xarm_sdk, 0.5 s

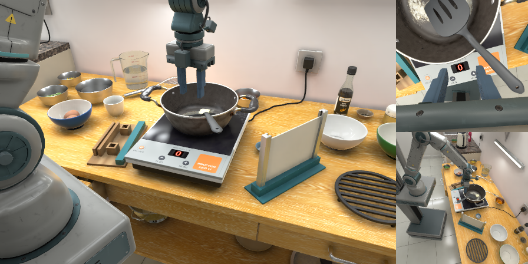R 513 27 230, -1 0 -100, 14 -99 0, 42. Base. Camera -6 -428 552, 64 54 -55, 63 -77 -3
arm.set_servo_cartesian([512.7, 27.3, 230.3, 179.9, 0.3, 8.3])
arm.set_gripper_position(322)
base.move(0.0, 0.0, 0.0)

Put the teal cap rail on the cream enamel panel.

arm.set_servo_cartesian([466.7, 149.9, 216.2, 180.0, 0.3, 21.9])
